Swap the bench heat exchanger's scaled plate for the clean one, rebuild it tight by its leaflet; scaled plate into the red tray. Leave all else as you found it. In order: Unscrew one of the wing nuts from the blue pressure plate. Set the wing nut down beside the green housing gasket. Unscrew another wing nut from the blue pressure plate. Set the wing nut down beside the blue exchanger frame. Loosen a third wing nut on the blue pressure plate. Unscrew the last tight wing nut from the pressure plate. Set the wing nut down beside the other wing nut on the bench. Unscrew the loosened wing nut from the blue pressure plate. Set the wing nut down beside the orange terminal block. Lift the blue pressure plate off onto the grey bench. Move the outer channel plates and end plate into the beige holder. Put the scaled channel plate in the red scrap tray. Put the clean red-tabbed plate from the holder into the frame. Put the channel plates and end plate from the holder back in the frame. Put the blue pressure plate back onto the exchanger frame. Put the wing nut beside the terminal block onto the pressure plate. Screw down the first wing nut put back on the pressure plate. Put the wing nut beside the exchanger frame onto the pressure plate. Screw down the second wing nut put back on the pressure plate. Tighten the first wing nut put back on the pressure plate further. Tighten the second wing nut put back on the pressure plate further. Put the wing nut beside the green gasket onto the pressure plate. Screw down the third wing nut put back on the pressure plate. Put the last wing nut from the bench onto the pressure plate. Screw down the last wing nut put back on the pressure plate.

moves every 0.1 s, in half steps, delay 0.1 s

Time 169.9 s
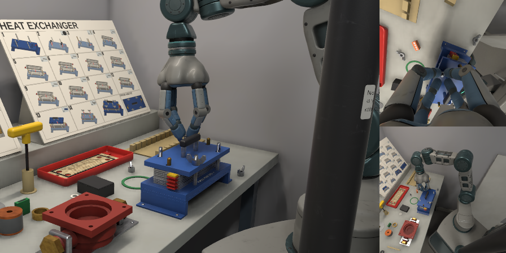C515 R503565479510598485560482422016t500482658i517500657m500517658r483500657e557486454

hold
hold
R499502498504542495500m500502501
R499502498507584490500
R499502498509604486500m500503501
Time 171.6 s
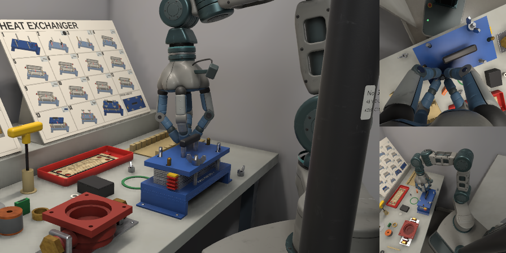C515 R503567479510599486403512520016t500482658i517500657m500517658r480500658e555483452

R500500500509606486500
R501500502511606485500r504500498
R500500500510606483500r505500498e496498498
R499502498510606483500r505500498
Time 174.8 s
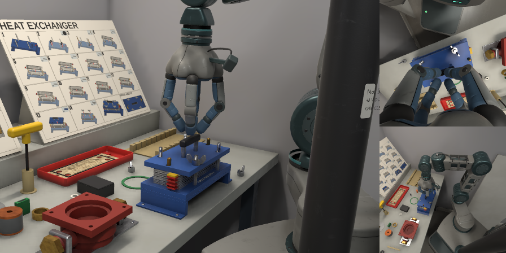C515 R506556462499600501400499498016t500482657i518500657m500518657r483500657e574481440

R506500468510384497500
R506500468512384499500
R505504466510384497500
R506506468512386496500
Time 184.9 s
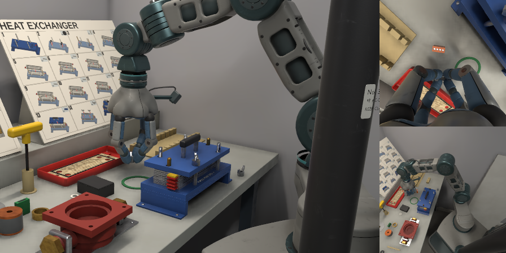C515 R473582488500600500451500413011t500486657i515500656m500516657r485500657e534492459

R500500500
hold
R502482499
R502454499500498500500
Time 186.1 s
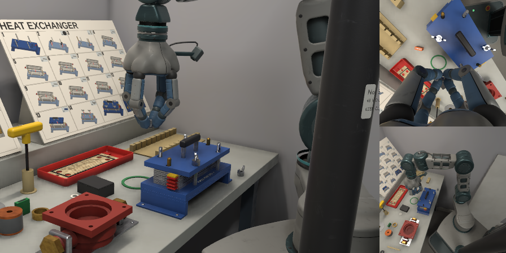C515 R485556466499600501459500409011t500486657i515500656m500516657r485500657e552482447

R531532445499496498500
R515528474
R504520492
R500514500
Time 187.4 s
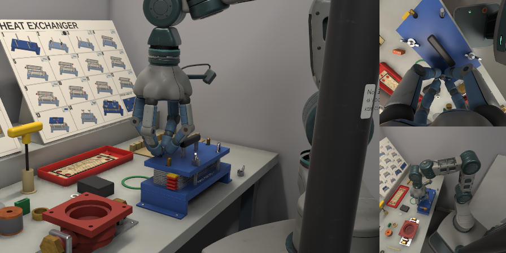C515 R491566457500600500461500408020t500481657i519500657m500520657r481500657e559481444

R498500497t500488500i512500500m500512500r488500500
R497500492t500484500i516500500m500515500r485500500
R493498488
R494498485r492500500
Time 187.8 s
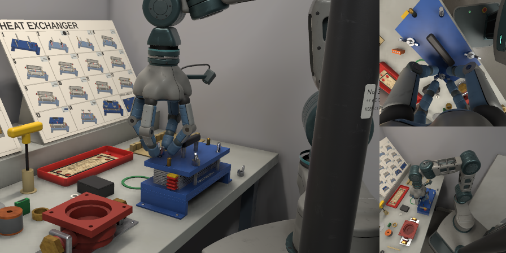C515 R491566456500600500461500408039t500471657i528500657m500529657r472500657e559481444

R494498485
R496498488
R502498486
R516500478
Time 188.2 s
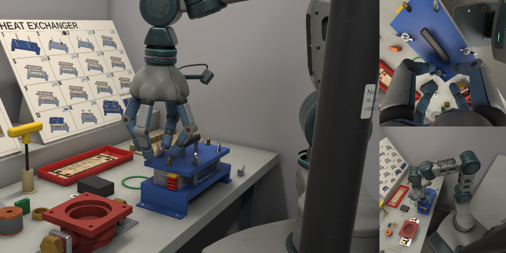C515 R489566453500600500461500408053t500464657i536500657m500535657r464500657e558481444

R517500465
R501500454
R480502460
R465502476
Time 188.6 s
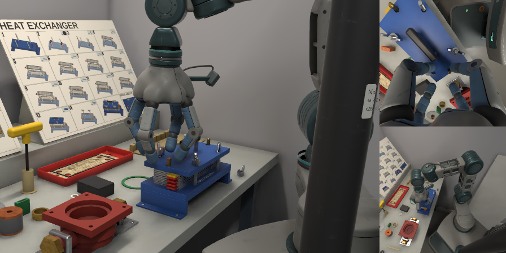C515 R492566446500600501461500408053t500464657i536500657m500536657r464500657e561481443

R458502501t500502500i500500501
R461504524498498501500t500503500
R475504541t500503500e479512508
R495502551
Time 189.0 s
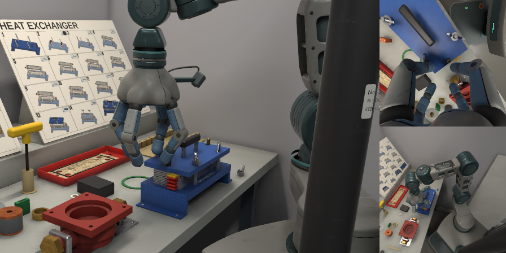C515 R485566445501600500461500408053t500464657i536500657m500536657r464500657e554481443

R520500545
R541498525t500496501
R546498496t500495501
R538498467
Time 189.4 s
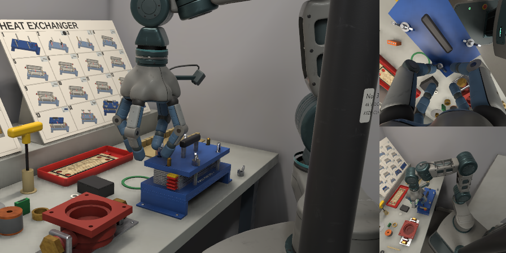C515 R487566453500600500462500407050t500467657i536500658m500536657r464500657e556482444

R521500455t500498501
R498500454
R478502467
R464502484t500504499
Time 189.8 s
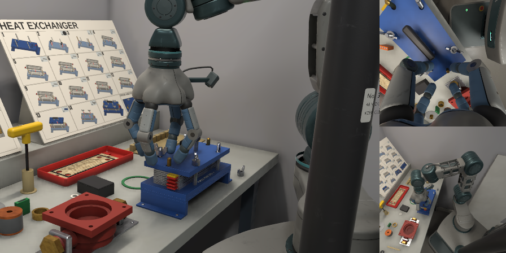C515 R491566445500600500462500408057t500460659i536500658m500536657r464500657e561482443

R460502510t500505498
R462504530t500505498
R478504544t500504499
R502502546t500502500
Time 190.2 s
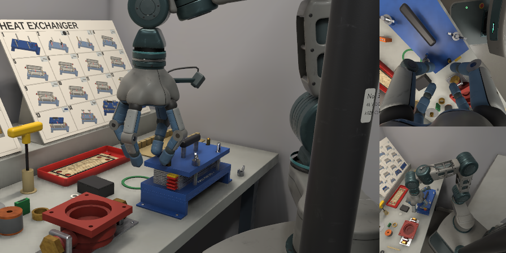C515 R484566446500600500461500408052t500465657i536500658m500536657r464500657e553482443

R517500540t500498501
Rt500496501
R507500510t500495501
Rt500494501
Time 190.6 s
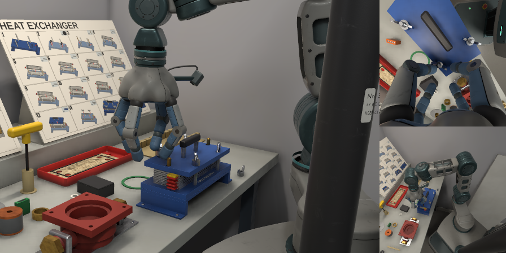C515 R485566452500600500462500407048t500468656i536500658m500536657r464500657e554482444

hold
R507500502t500495501
R522500499t500496501
R535498494t500497501
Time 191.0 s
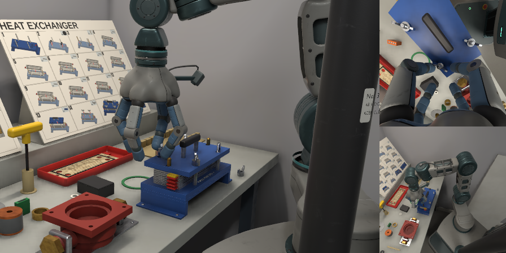C515 R485566453500600500462500407052t500464657i536500658m500536657r464500657e554482444

R535498474t500498501
R524498455t500499501
R502500452t500501500
R482500461t500503500
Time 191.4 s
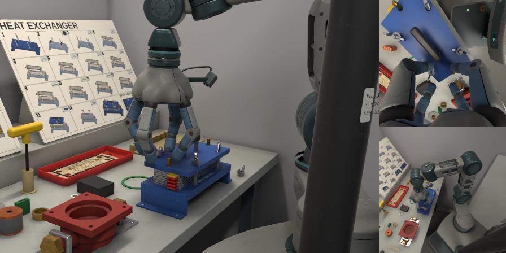C515 R492566448500600500462500408057t500459659i536500658m500536657r464500657e561482443

R465502483t500505499
R460502502t500506499
R462504526t500506498
R469504542t500504499
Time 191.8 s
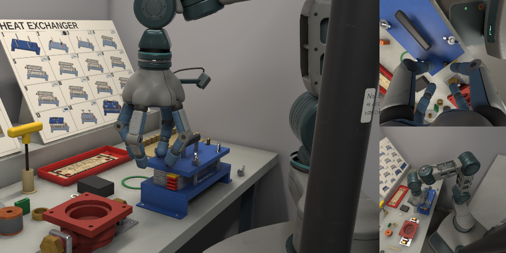C515 R487566444500600500461500408055t500462658i536500658m500536657r464500657e556482443

R493502548
R520502545
R541498525t500496501
R546498501t500495501
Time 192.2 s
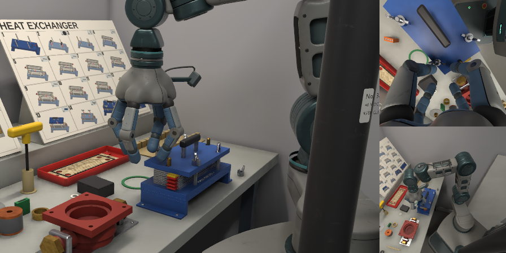C515 R484567451500600500462500408048t500469656i536500658m500536657r464500657e554482444

R537500473t500495501
R523500453t500497501
R499500451
R478500464
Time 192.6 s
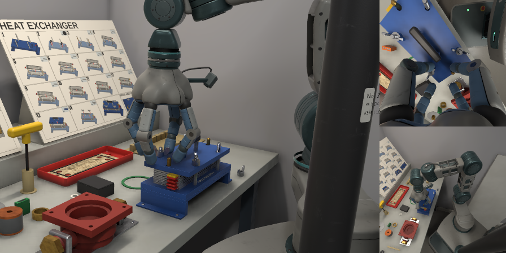C515 R491566448500600500462500408056t500461658i536500658m500536657r464500657e561482443

R465502486t500504499
R460504507t500505499
R464504529t500505499
R473504545t500504499
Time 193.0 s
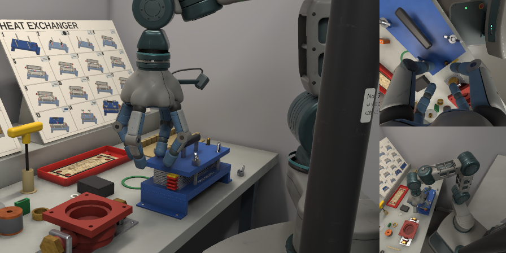C515 R486567444501600500461500408054t500462658i536500658m500536657r464500657e555482443

R498502548
R524500542t500498500
R543498521t500496501
R545498504t500495501
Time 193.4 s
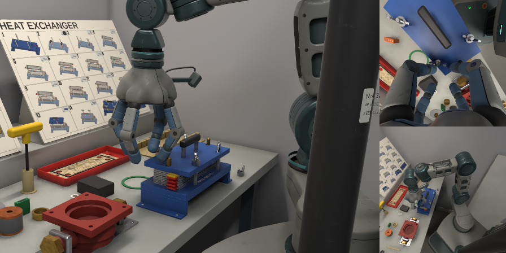C515 R485567452500600500462500407048t500469656i536500658m500536657r464500657e554482444

R528500504t500494501
R509500513t500496501
R497500512
Rt500501500
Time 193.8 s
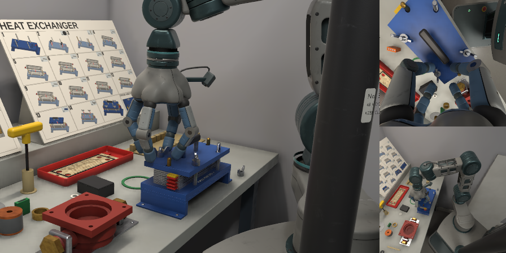C515 R490567454500600500462500408054t500463657i536500658m500536657r464500657e559482444

hold
hold
R502500506500500490500t500505500i494500500m500496500r505500500
R503500510500500480500t500511500i488500500m500490500r511500500
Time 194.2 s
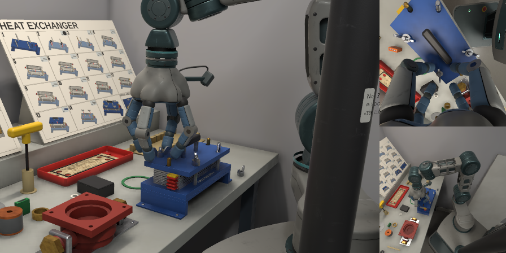C515 R490567454500600500462500408053t500463657i536500658m500536657r464500657e558482444

R499500513499500476500t500512500m500489500r512500500
R499500508499500478500t500503499i495500498m500496499r504500499
R501500504499500486500t500505498i490500496m500491497r509500497
Rt500505500i495500500m500496500r505500500
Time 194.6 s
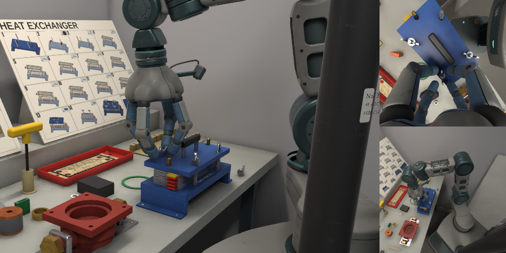C515 R490567456515599499462505408033t500474657i525500658m500526657r474500657e549483445

Rt500509501i498500501m500492501r503500501
Rt500502501i499500502m500499502r501500502
Rt500503500i497500501m500497501r503500501
Ri499500500m500499500r501500500
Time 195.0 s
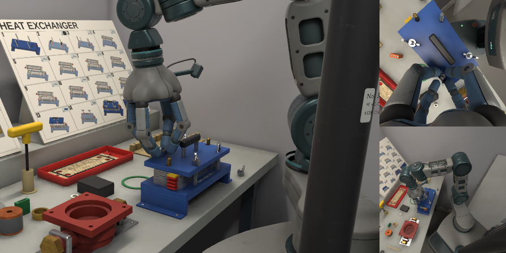C515 R491567457517598500462506408021t500480657i521500657m500520657r478500657e548483445

Rt500505498i495500497m500494497r505500497
R501500502502506499500t500499500i499500500m500499500r501500500
R501500502507538500500t500502499i495500498m500496498r505500498
R500500500513572501500t500504498i492500497m500493497r508500497
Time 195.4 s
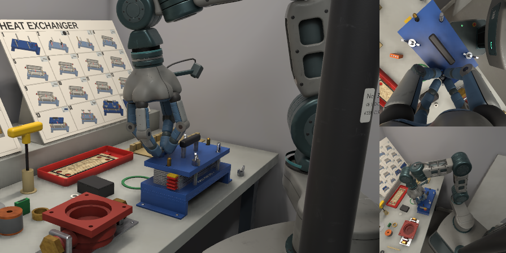C515 R491567457518598500461507408015t500483656i517500656m500517656r482500656e548483445

R499500498516590501500t500507497i489500495m500489495r511500495
R500500500516594498500
R500500500516594498500i495500498
R500500500517594500500m500493497r505500498
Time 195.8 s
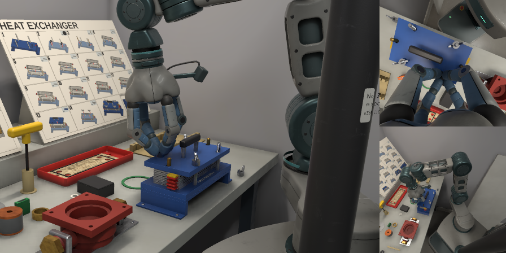C515 R491567457517598500417515446011t500484656i511500654m500515655r487500654e547483445

R500500500517594500500
R500500500516594501500
R500500500516594501500
R500500500516592501500t500503499r504500498
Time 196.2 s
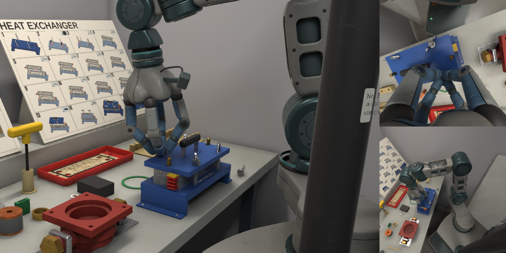C515 R491567457517598500402517512011t500485656i511500654m500515656r487500655e547483445

R500500500513576498500i497500498m500494497r503500498
R500500500509554498500t500502499m500495497
R500500500506530501500i498500499m500495498r502500499
Ri499500499m500496498
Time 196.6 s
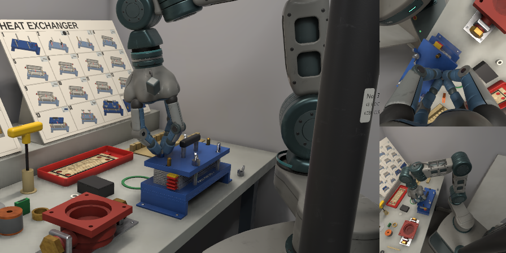C515 R491567457518598499423514563011t500485656i511500654m500515656r487500655e547482444

Ri498500499m500495498
Rt500503499i497500499m500494497r503500499
R500500500502506499500r504500498
R500500500507540500500i496500498
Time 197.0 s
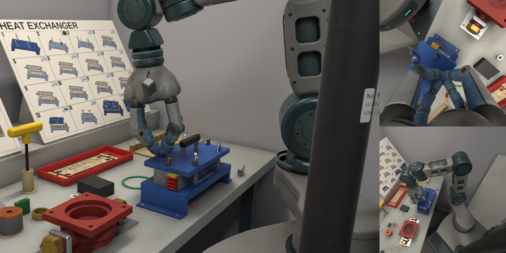C515 R491567457517599500426513566011t500485656i511500654m500515656r487500655e548482444

R500502500512570499500i497500499r503500499
R500502500510556500500t500502499i498500499m500495497r502500499
R500500500504524499500i499500499r501500499
Rt500501499i499500500m500496498
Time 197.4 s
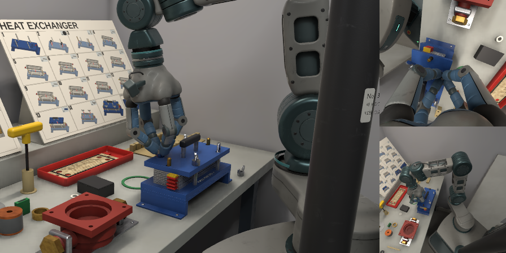C515 R491567457517599499453509588011t500485656i511500654m500515656r487500655e547482444

Ri499500500
R500502500503506500500t500503499i498500499m500495498r503500499
R500502500507540500500i496500498m500493497r504500498
R500500500512570499500t500504498m500493496r505500497e501504504
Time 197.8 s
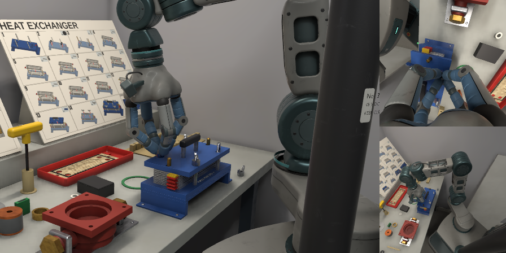C515 R490567457517599500456508590012t500484656i511500654m500515656r487500655e547482444

R500500500510556500500i496500498r505500498
Rm500494497r503500499
R500502500502504499500
Rm500493497r504500498
